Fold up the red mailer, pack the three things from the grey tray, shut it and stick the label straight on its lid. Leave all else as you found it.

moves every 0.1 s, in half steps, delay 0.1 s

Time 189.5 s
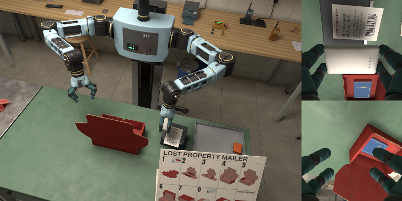C547 R429715450512596476596495528060t519462620i519538620m481537620r481462620e377668524 L530725423502600500475501403083t519549631i519450631m481450632r481550632e596664465

L358500514
L360500513499498503500e384500459
L360498513e379498467
L359498511e374500476
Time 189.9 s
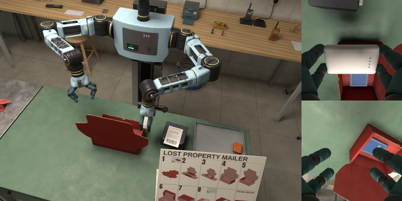C547 R429715450512596476596495528060t519462620i519538620m481537620r481462620e377668524 L506725424501600500476501403083t519549631i519450631m481450632r481550632e578664456

L359502511e367504485
L361508510499498503500e368508496
L368526511
L376544510
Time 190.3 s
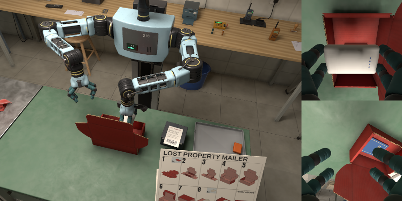C547 R429716450512596476596495528060t519462620i519538620m481537620r481462620e377668524 L483726425501600501477501403083t519549631i519450631m481450632r481550632e557664453

L397558510
L420560506
L452544505
hold
